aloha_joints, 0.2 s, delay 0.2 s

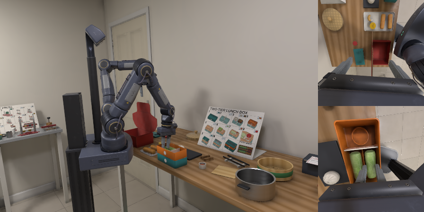R joints -12 33 -4 118 -28 43 102, 366 -161 97, -11 -4 -99, -92 -36 12, 25. L joints -19 -2 -6 97 -20 89 -55, 355 243 380, 0 0 -100, -94 -35 0, 110. Torso joints 589. Base. Camera 51 -1419 559, 22 96 -16, 97 -23 -5
[-0.336, -0.033, -0.103, 1.697, -0.341, 1.556, -0.958, 1.00, -0.218, 0.575, -0.064, 2.065, -0.492, 0.747, 1.782, 0.23, 0.589, 0.000, 0.000, 0.000]

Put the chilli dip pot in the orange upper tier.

[-0.336, -0.032, -0.103, 1.697, -0.341, 1.556, -0.958, 1.00, -0.253, 0.372, -0.031, 2.077, -0.444, 0.848, 1.745, 0.23, 0.589, 0.000, 0.000, 0.000]
